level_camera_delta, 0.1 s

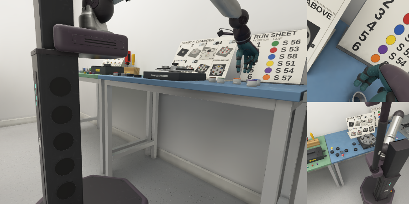R 431 -21 861, -1 100 0, 82 1 57, 58, tips 15 10 124, 23 83 126, 6 83 125, -10 41 66, -22 39 60. Base. Camera 861, 1 17 98, 100 -3 0

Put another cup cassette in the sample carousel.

R534514493500503499499t500499500i500500500m500500500r500500500l501500500 B500500500
